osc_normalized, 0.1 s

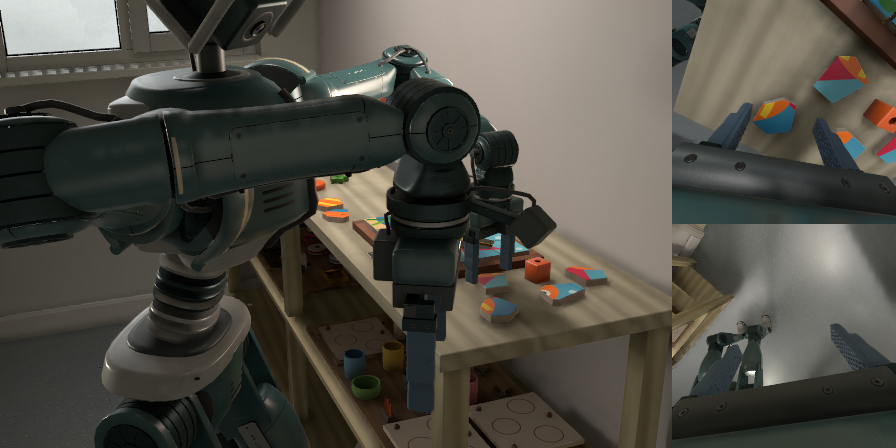R 357 -394 260, 0 0 -100, 0 -100 0, 110. L 400 262 73, -1 1 -100, 64 77 0, 77. Base. Camera 411 -993 597, -20 92 -33, 98 20 -3

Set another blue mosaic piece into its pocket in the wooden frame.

[0.000, 0.000, 0.000, 0.000, 0.000, 0.000, -1.00, 0.045, -0.064, -0.040, 0.001, -0.002, 0.017, -0.39, 0.000, 0.000, 0.000]
